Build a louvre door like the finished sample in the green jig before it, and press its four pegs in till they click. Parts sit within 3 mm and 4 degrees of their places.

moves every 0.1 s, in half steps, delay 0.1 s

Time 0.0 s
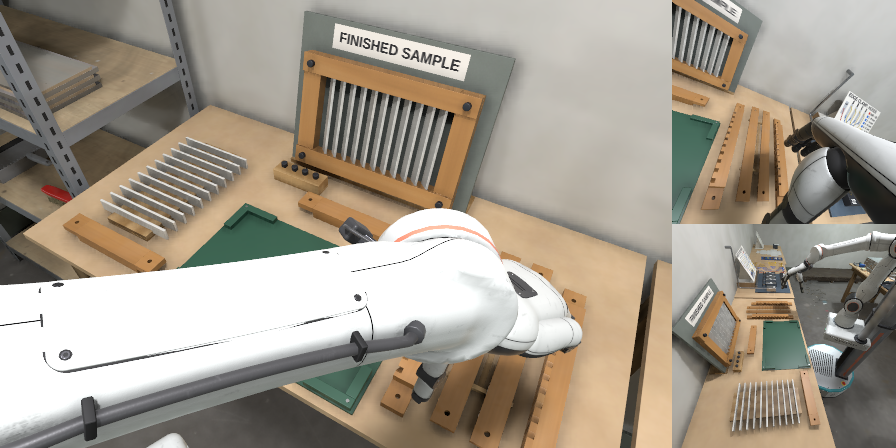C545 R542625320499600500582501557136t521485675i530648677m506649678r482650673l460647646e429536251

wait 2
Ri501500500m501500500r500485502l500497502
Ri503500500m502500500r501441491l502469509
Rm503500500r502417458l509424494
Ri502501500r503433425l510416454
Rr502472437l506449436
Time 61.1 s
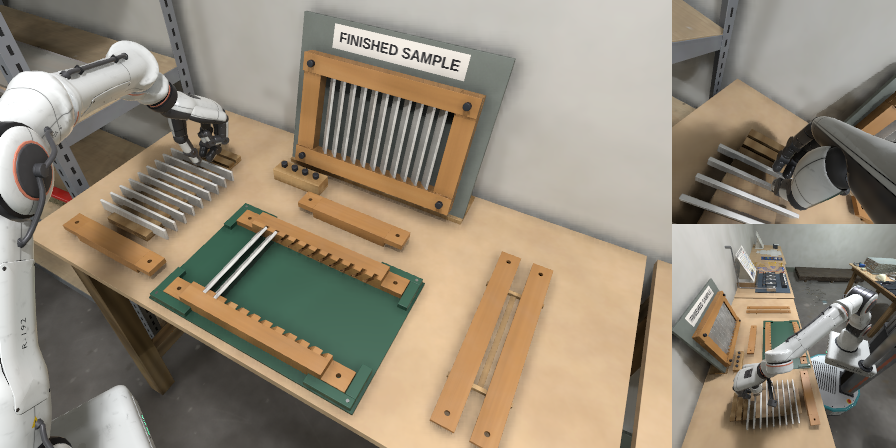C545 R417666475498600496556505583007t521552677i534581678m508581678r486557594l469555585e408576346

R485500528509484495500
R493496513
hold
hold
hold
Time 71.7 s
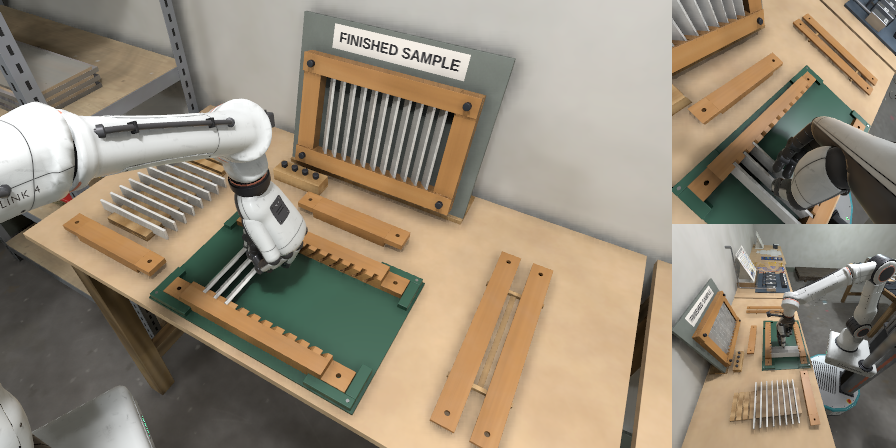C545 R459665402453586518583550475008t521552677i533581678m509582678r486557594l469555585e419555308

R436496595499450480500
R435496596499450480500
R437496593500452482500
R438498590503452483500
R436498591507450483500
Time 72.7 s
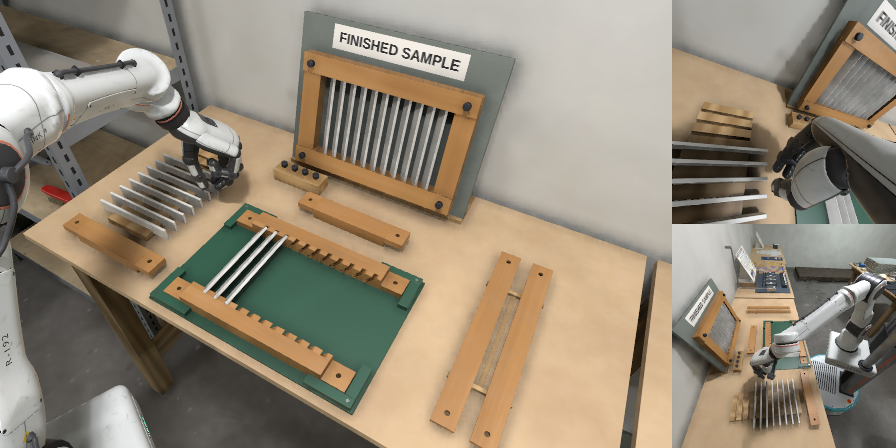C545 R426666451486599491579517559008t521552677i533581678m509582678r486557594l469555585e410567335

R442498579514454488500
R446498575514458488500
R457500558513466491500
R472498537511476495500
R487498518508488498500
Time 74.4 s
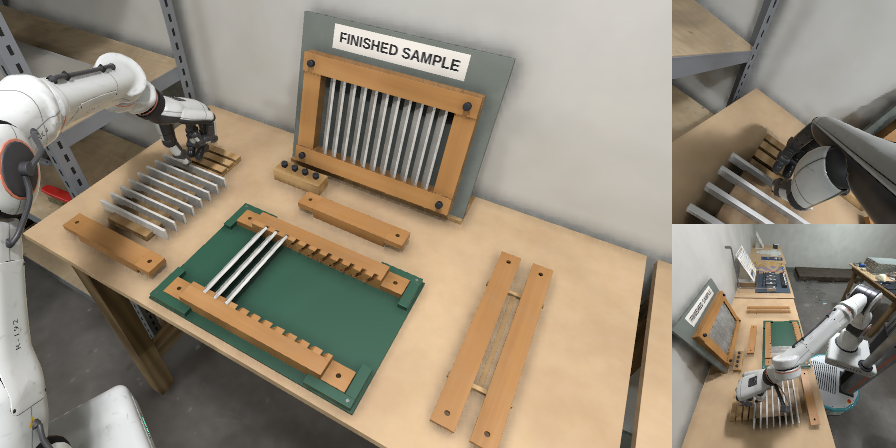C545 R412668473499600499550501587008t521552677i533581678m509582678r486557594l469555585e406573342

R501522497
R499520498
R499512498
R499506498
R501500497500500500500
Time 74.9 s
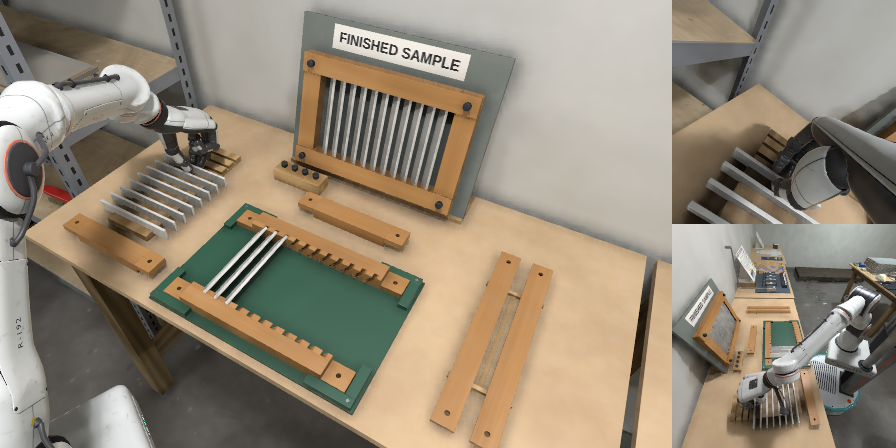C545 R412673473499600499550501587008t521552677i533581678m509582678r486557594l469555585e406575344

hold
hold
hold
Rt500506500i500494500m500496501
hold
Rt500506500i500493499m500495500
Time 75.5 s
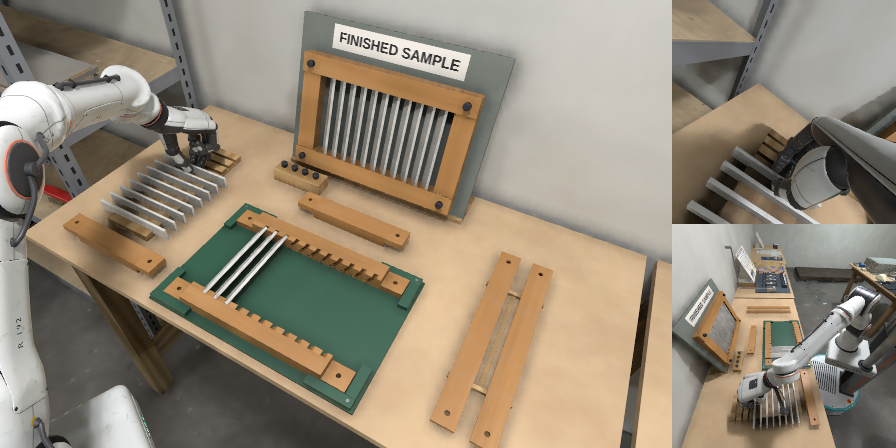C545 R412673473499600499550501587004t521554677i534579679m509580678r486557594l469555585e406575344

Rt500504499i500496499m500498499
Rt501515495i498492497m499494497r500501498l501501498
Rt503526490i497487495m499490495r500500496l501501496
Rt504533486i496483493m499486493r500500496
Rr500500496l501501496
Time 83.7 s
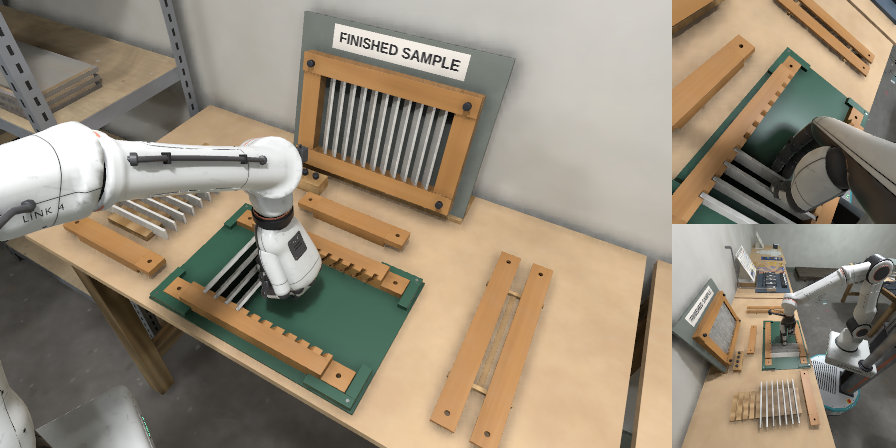C545 R468674389449581529568559456011t521550676i534582679m509582679r486561580l469559573e423555304

Rt500502500r501497508l500497507
Rr500498505l501499504
Rr500496506l502497505
R501496497r500498505l502498504
R504494495l501498504
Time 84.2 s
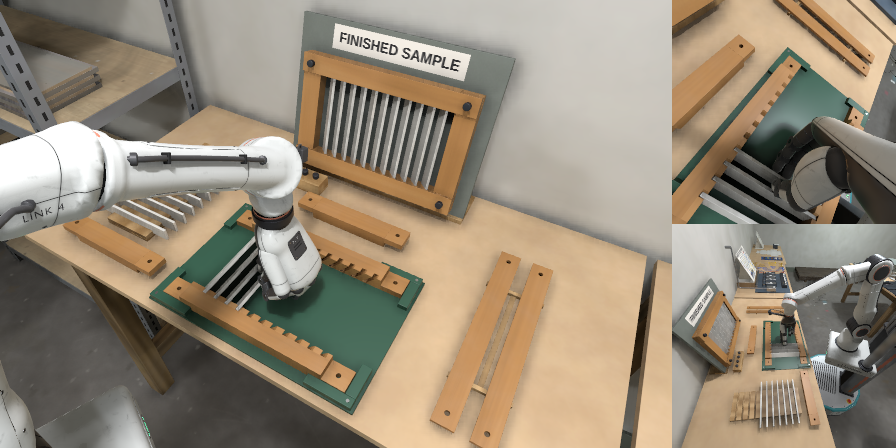C545 R468674389449581529568559456009t521551676i534582678m509581678r486556590l470555581e423555304

R508484494r500500503
R512474492501500497500r499501502l500501502
R507466501500494496500i500499500
R494464519499484494500
R473472543497472490500l500500501
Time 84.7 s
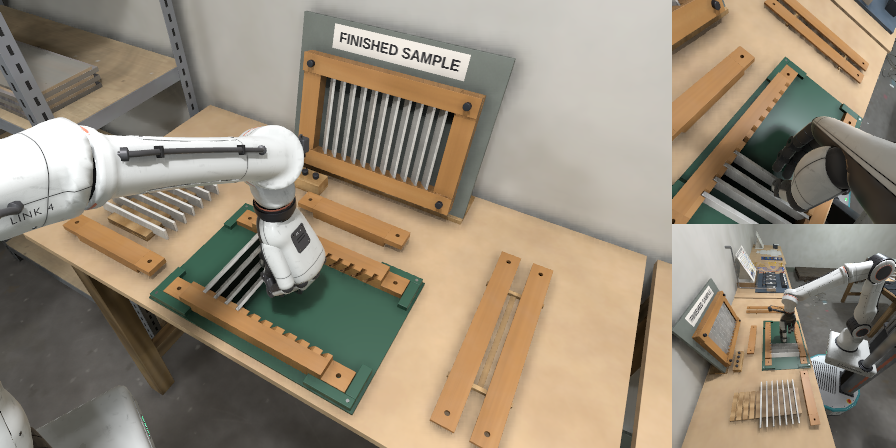C545 R470667390450582527572557460008t521551676i534581678m509581678r486557594l470555584e422554302

R451482567497462486500
R437492584498454483500
R429494590499452480500
R426496589499452480500
R426496592500450482500
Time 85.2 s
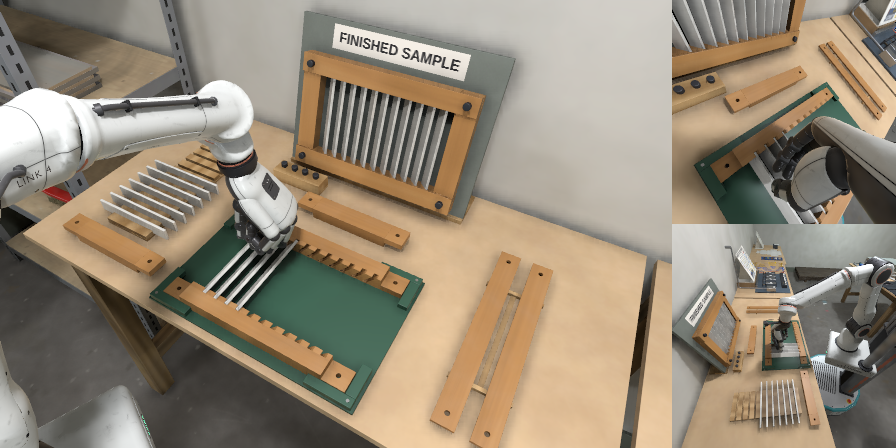C545 R454665410458591504590542492008t521551676i534581678m509581678r486557594l470555585e419557313

R427498591503450483500
R427498591504450482500
R429496585507452483500
R426496585510452484500
R426498585514450484500
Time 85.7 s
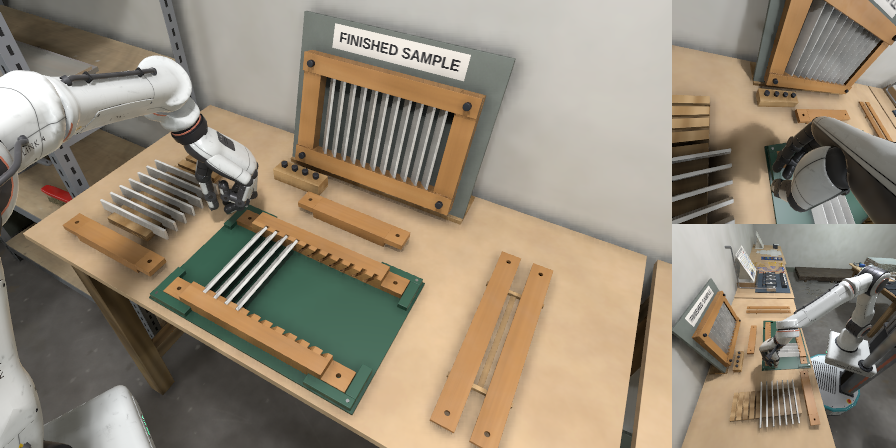C545 R435665434476597490589526536008t521551676i534581678m509581678r486557594l470555585e413562325

R426498585515450486500
R428496584516452487500
R427498582516452487500
R433498577516454487500
R441498568515458490500
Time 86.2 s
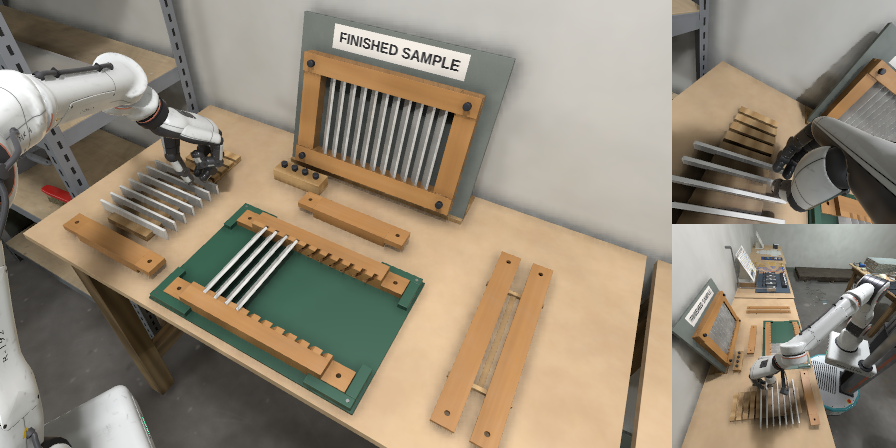C545 R416666457494600493565509575008t521551676i534581678m509581678r486557594l470555585e407567334

R452498556514466493500
R468500539511476495500
R485500519506488499500
R496498505504496500500
R504496498
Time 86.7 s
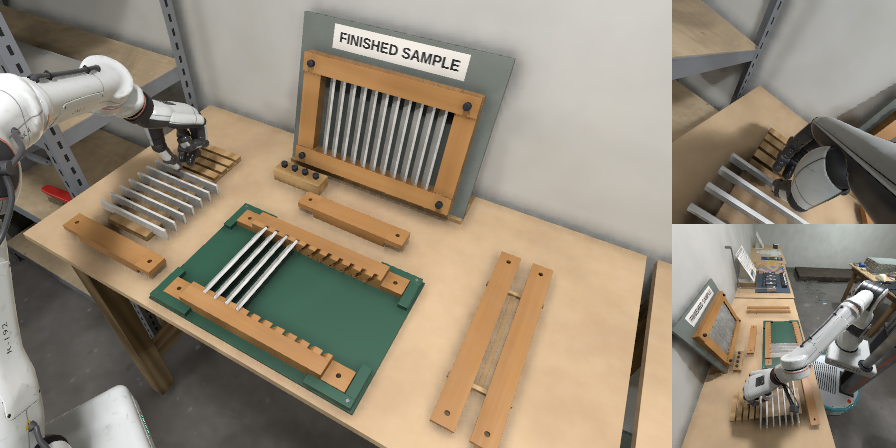C545 R408666467500600498549501587008t521551676i534581678m509581678r486557594l470555585e405570337

hold
hold
hold
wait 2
R499504498
R499510498
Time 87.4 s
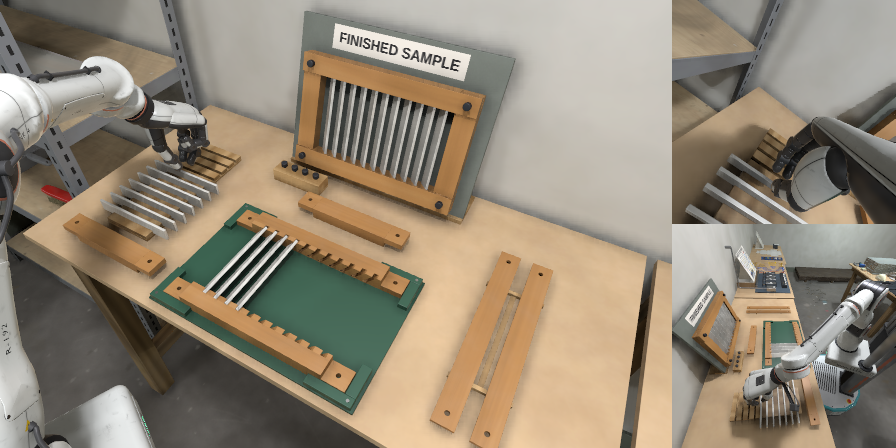C545 R409666467500600499550501587008t521551676i534581678m509581678r486557594l470555585e405569337

R499520498498500501500
R502524499
R502524499
R501518497
R498510496
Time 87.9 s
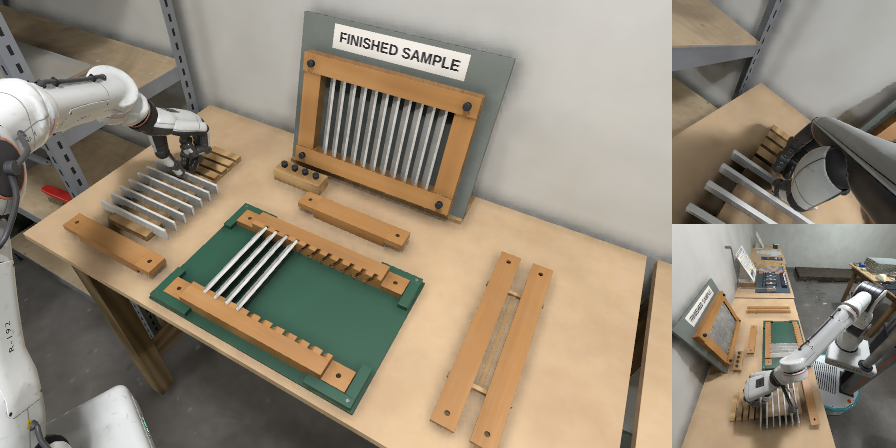C545 R409672467499600498550502587008t521551676i534581678m509581678r486557594l470555585e405571339

R499506498
hold
hold
hold
hold
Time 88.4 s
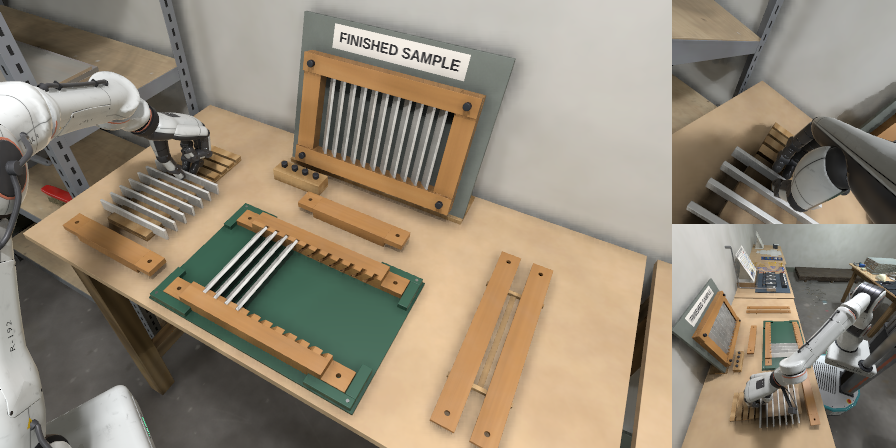C545 R409674467499600498550502587008t521551676i534581678m509581678r486557594l470555585e405571340

hold
hold
R501496497
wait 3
Rt500505500i500495500m500496500
hold
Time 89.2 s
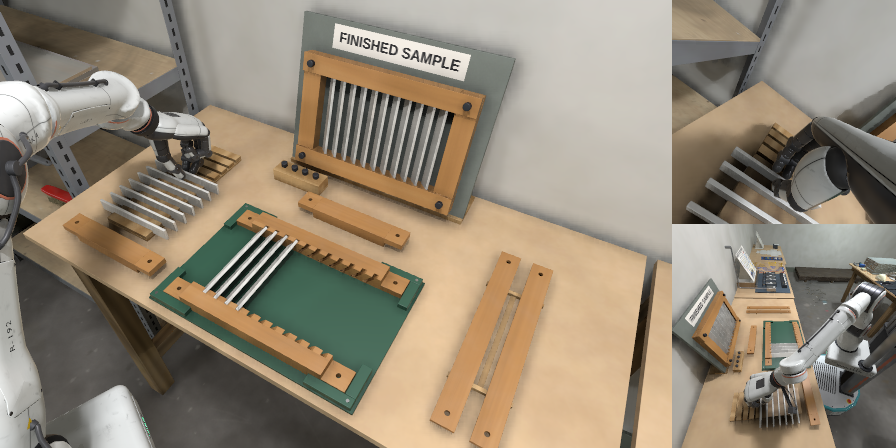C545 R409673467499600498550502587008t521552676i534581678m509581678r486557594l470555585e405571339

Rt500505500i500494500m500495500
Rt501505498i499497499m500498499
Rt502517494i498492497m499494497r500500497l501501497
Rt503528489i497488494m499490494r500500496l501501496
R499496498t504530488i497486494m499488493r500500496
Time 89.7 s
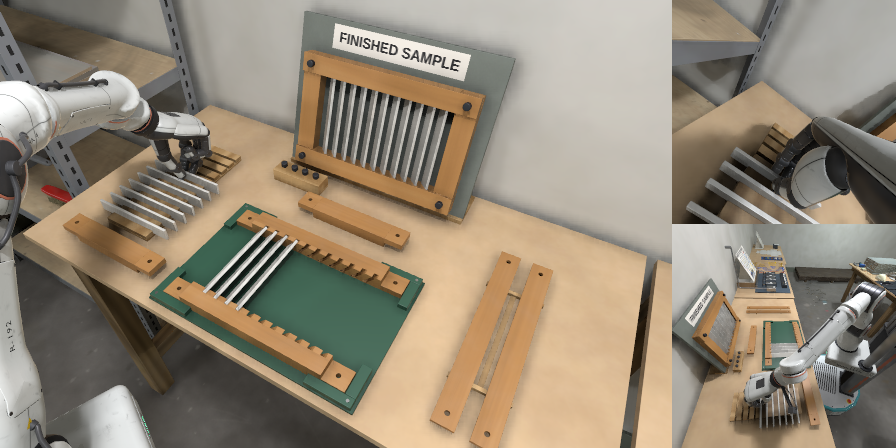C545 R409673467499600498550502587001t521555676i534577678m509577678r486557592l470556583e405571339

R499492498i497485494m499487493r500500496l501501496
R501484497r500500496
R501472497r500501496l501501497
R505464493501504502500r500501496l500501497
R513458482497508504500
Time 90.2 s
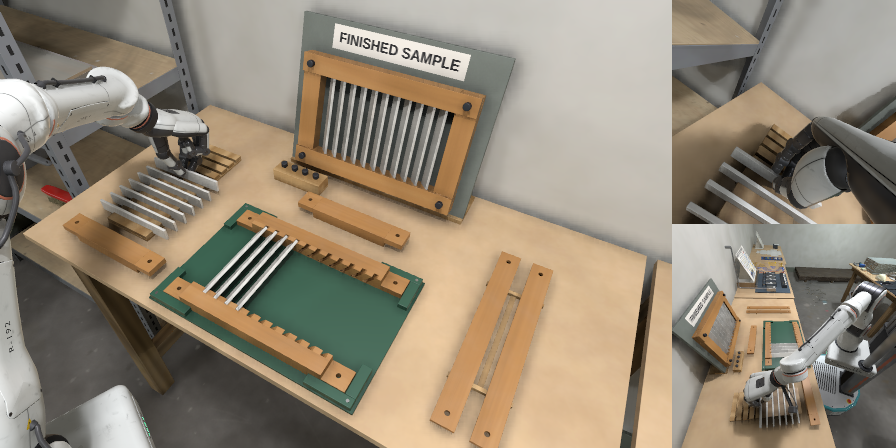C545 R409669467499600499550501587000t521556676i534576678m508577677r486558586l470557577e405570338

R527464466494516505500r500501496l500501497
R543472451493526508500
R557486435490534512500r500501497l500501497
R566494426488538513500
R571498419487542514500r499502498l500501499
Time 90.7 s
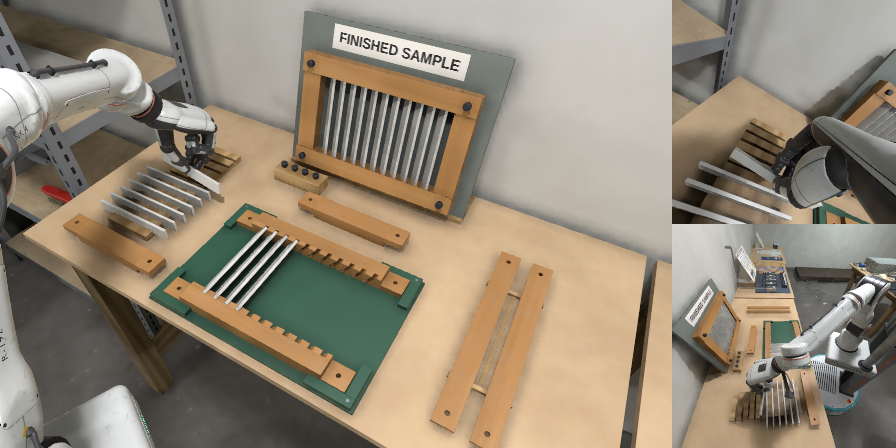C545 R419663455491599495567510573000t521556676i534576678m508577677r486559581l469559573e409564330

R574500415487544514500
R572500416486544512500
R575500414484544513500
R574500415487542514500
R574500413489544514500
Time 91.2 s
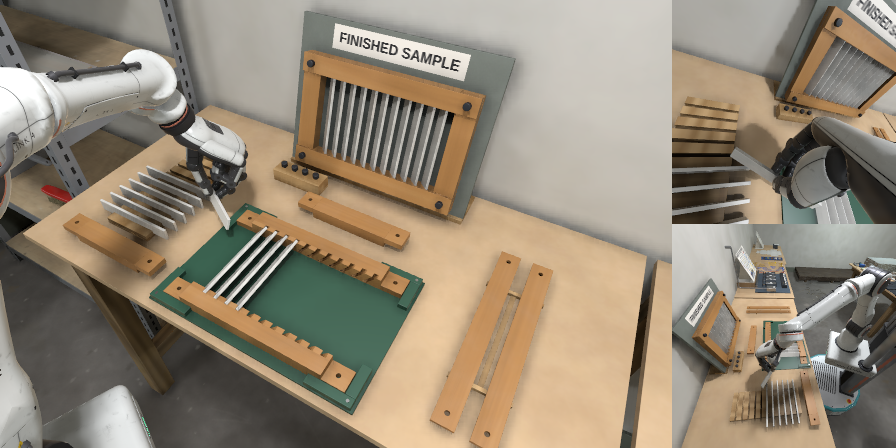C545 R438662433475596491588527539000t521556676i534576678m508577677r485560580l469560572e415560321

R573500414492542515500
R574500411495542516500
R574502411496544518500
R572500412497544517500
R574500411497542517500
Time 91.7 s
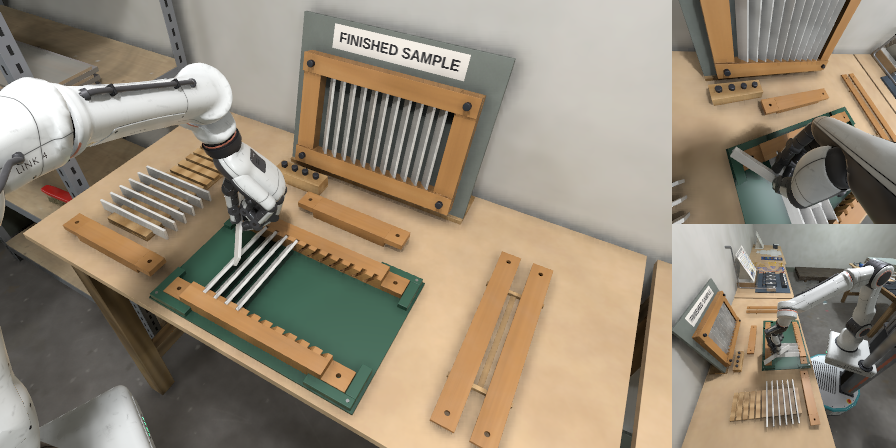C545 R456662410457590502590543501000t521556676i534576678m508577677r485560580l469560572e420556310

R571502410497542517500
R571504410499542516500
R566504415499540516500
R558506424498536514500
R543510444498526510500
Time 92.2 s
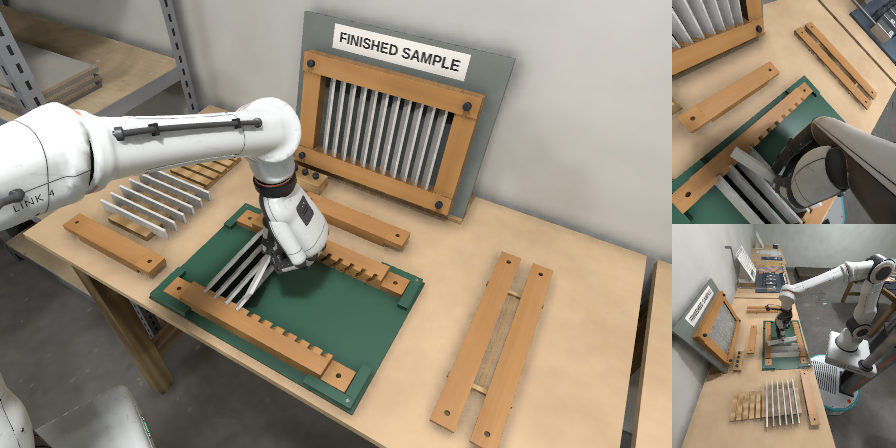C545 R474663389447582522576557468000t521556676i534576678m508577677r485560580l469560572e423554302

R527514464498516505500
R512514480497508504500
R503508492
R501502497
R499500498499500498500
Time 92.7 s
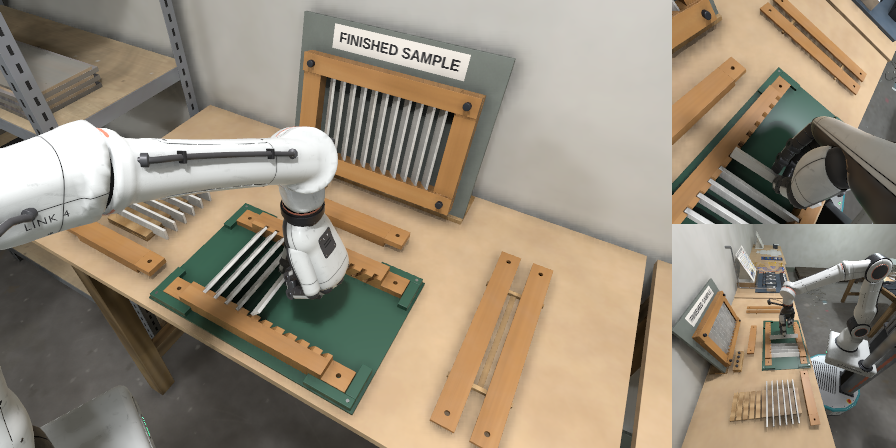C545 R479666382446580527569560460000t521556676i534576678m508577677r485560580l469560572e425555302

hold
R499498498
hold
hold
Rt503529488i496484493m500488494
hold
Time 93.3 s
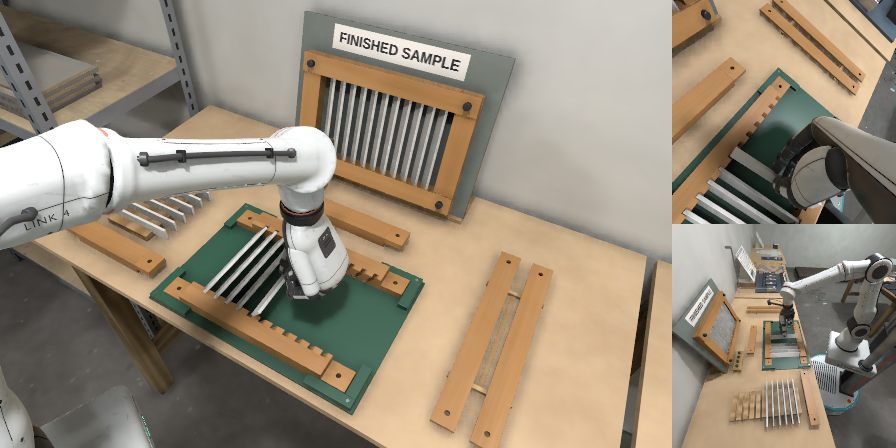C545 R479666382447580527569560459000t521556676i534576678m508577677r485560580l469560572e425555302

hold
R499500498
R497502499500502500500
R496504500499504498500
R496506500497504499500
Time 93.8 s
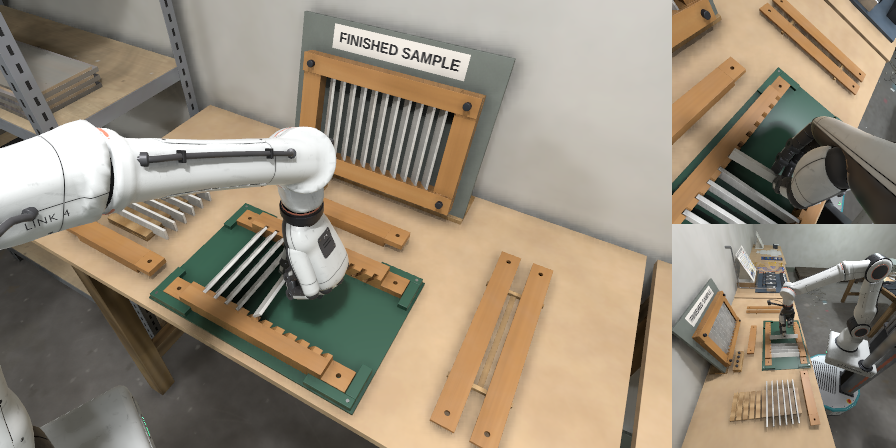C545 R479666383447580527569559458000t521556676i535576678m510577677r485560580l469560572e425555302

R496506502
R499506503
R497504504
R497504504
R496504502
